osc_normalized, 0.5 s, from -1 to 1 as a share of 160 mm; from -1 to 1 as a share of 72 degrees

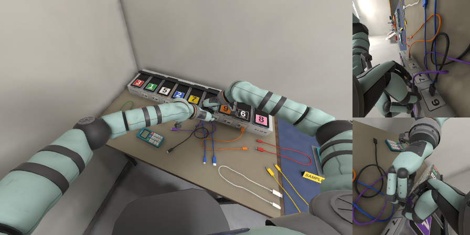R 516 -231 823, 7 -3 -100, 42 91 0, 3, tips 16 26 91, 16 46 92, 6 37 53. L 496 -225 829, 60 -40 -69, 51 86 -5, 10, tips 15 -23 91, 14 -55 91, 5 -36 63. Base. Head -9 46. Camera 152 -13 1330, 57 -10 -82, -15 -99 2

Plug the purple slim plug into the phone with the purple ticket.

[-0.002, 0.002, -0.001, 0.001, 0.000, 0.006, 1.00, 0.000, 0.000, 0.000, 0.000, -0.006, 0.000, 0.000, 0.000, 0.000, 0.010, -0.010, -0.023, 0.000, 0.000, 0.000, 0.98, 0.000, -0.034, -0.004, 0.008, 0.025, 0.001, 0.000, 0.000, 0.000, 0.000, 0.000, 0.000, 0.000, 0.000]
